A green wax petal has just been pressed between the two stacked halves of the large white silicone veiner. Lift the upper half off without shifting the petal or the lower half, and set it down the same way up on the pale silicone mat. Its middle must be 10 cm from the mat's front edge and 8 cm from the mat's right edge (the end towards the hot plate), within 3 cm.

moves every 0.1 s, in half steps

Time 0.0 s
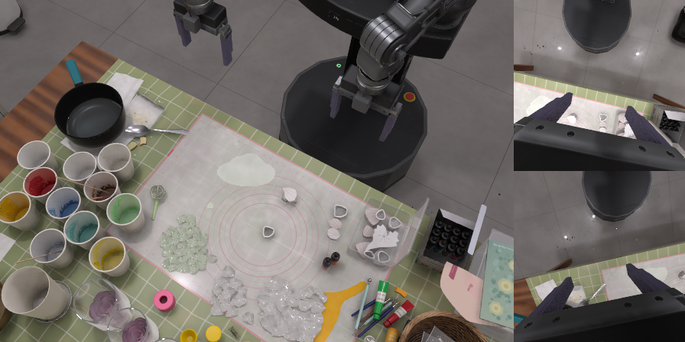C562 R468724448500600500585500448110e511625514 L556725395500600500585500448110e619627443

R502498502500500500460 L502498502
R507502491
R518506474498500502500
R532512451496498502500
R546518432494496503500
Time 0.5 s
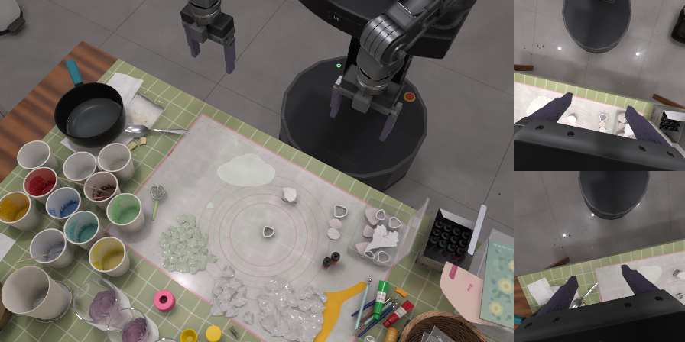C562 R473727440499600498586500449086e512625511 L556725395500600500585500448110e619627443

R552522421492496505500
R555524417492498505500
R555524415492498503500
R555526415492496503500
R553528417492496505500
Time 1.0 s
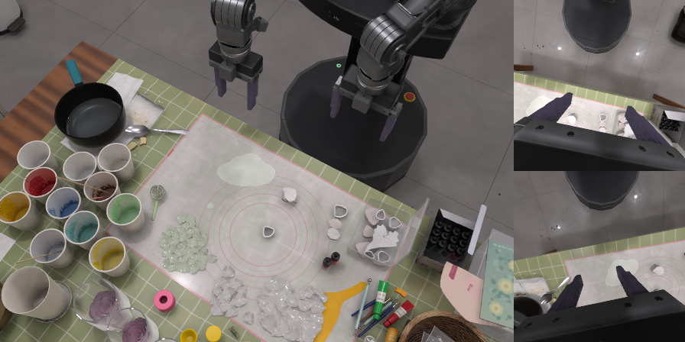C562 R488734417496600492587500452070e517631496 L556725395500600500585500448110e619627443

R553528417492496505500
R553528417492496503500
R553530419492498503500
R553534419492498505500
R551536419492496505500
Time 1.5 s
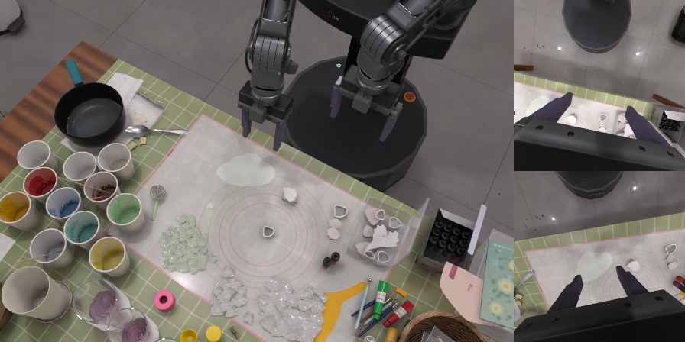C562 R503743393493599487589500454070e524641480 L556725395500600500585500448110e619627443

R549538420490496503500
R548540424490496503500
R543540434
R534536447496500502500
R523530462
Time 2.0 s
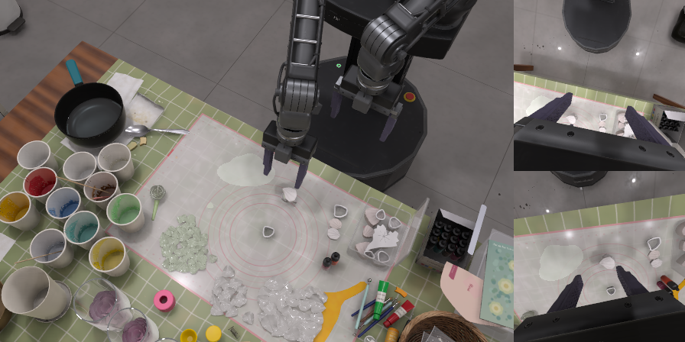C562 R515754375491598482590500456070e531658467 L556725395500600500585500448110e619627443

R516524477
R507514489
R502504496
R500498500
hold
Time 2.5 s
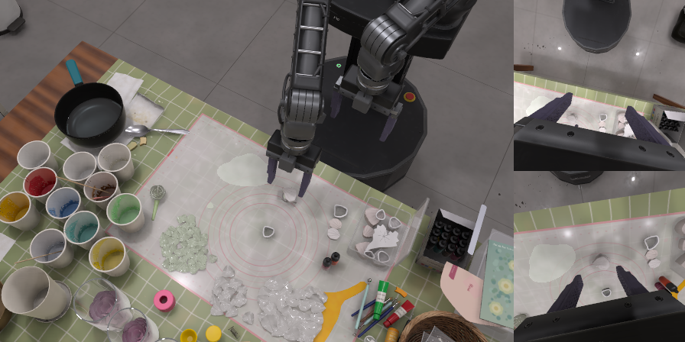C562 R516757372491598482590500456070e533663465 L556725395500600500585500448110e619627443

hold
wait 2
R498496504
hold
hold
R500500502500500500489
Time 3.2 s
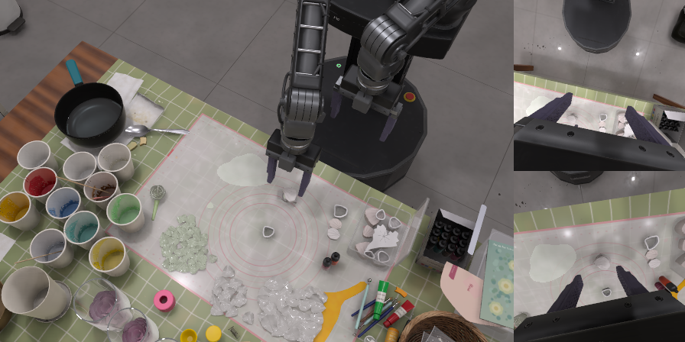C562 R516757373491598481590500456070e532663465 L556725395500600500585500448110e619627443

R504510500
R508522497
R508532497
R506536499
R502532502
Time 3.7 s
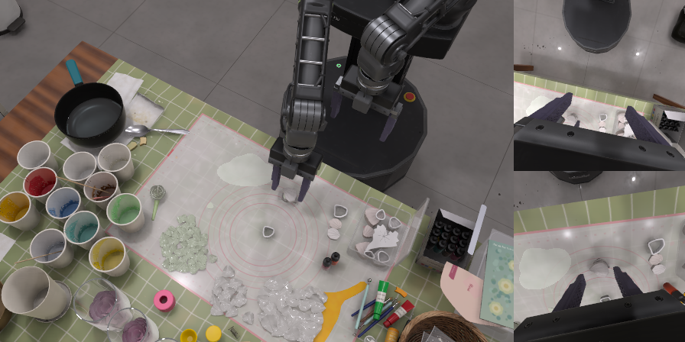C562 R518765372491598482590500456059e533668463 L556725395500600500585500448110e619627443

R500526502
R500518502
R500512502
R500504502
hold
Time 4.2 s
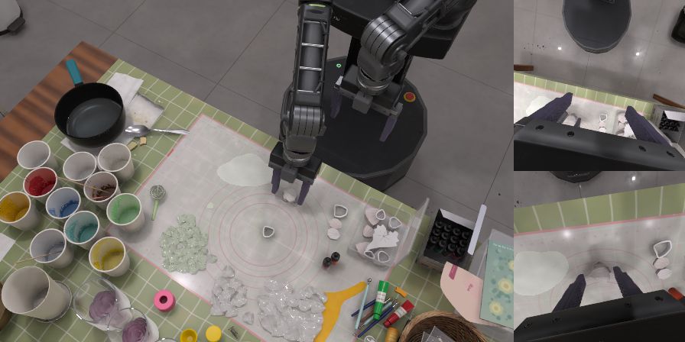C562 R518769372491598482590500456059e533670462 L556725395500600500585500448110e619627443

hold
R500498502498500500476
hold
hold
hold
hold
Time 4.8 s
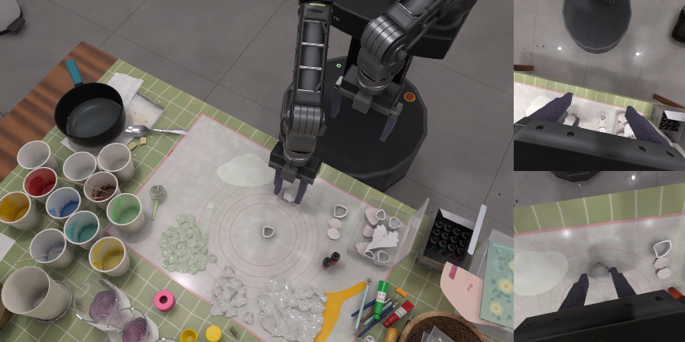C562 R518769372491598481590500456042e533670462 L556725395500600500585500448110e619627443

hold
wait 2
R500496502
R500490502
R500482502
R500476504
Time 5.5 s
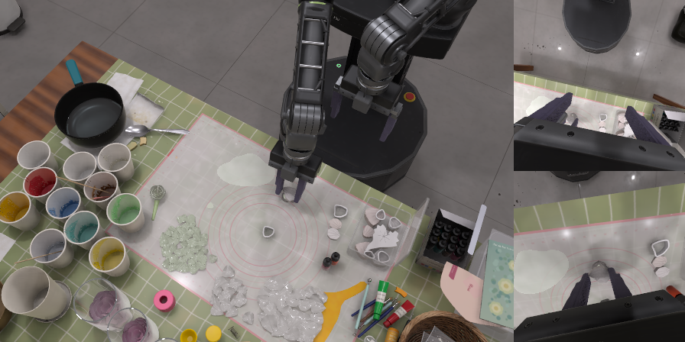C562 R518767371491598481590500456038e533668463 L556725395500600500585500448110e619627443

R500474504
R500476502
R500482502
R500492502
hold
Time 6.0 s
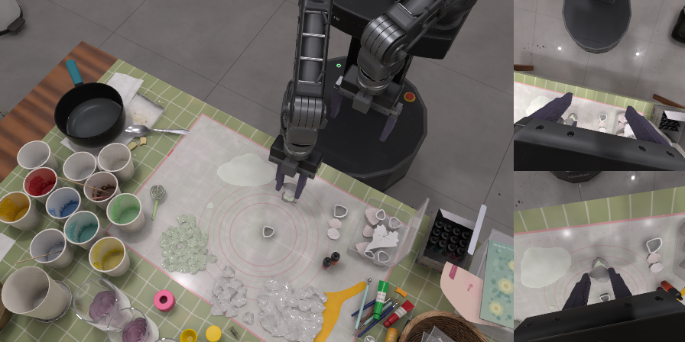C562 R518762372491598481590500456038e533666464 L556725395500600500585500448110e619627443

hold
hold
R483498513
R464498525
R443498535
R428500546
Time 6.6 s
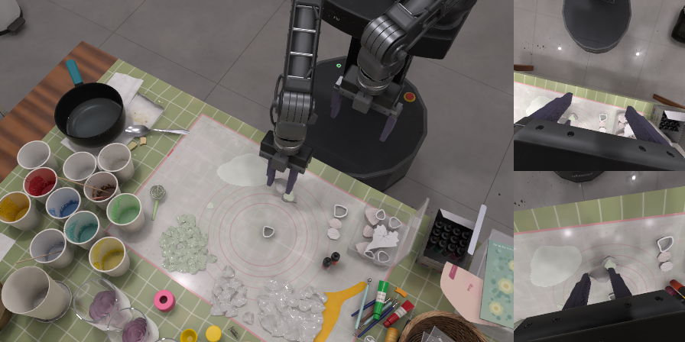C562 R510763376491598481590500456038e529662466 L556725395500600500585500448110e619627443

R418502553
R416502553502500500500
R414502553
R414504555
R416506555
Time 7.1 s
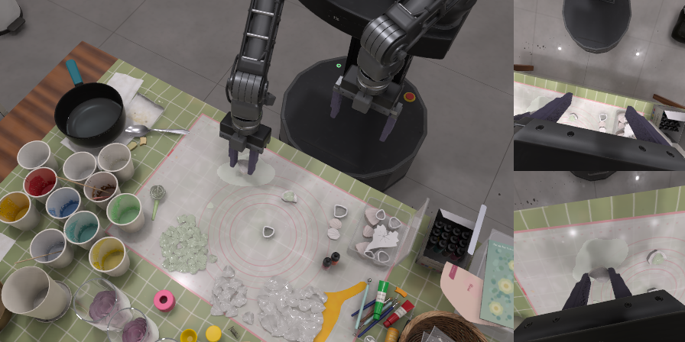C562 R487764390491598481590500456038e516655473 L556725395500600500585500448110e619627443

R416508553
R422510549
R430512546
R443516537
R458522528
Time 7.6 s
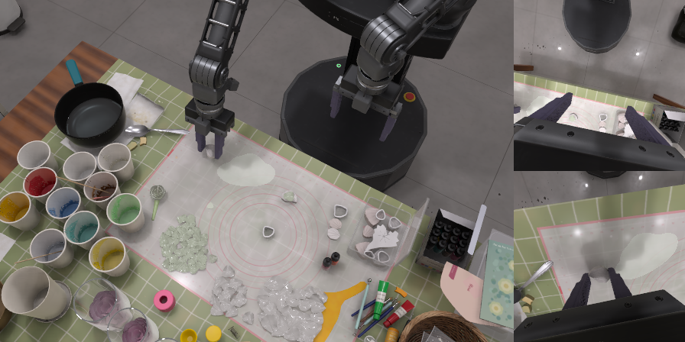C562 R466767403491598481590500456038e505655480 L556725395500600500585500448110e619627443

R477522516
R491522507
R498514502
R500506502
R502502502
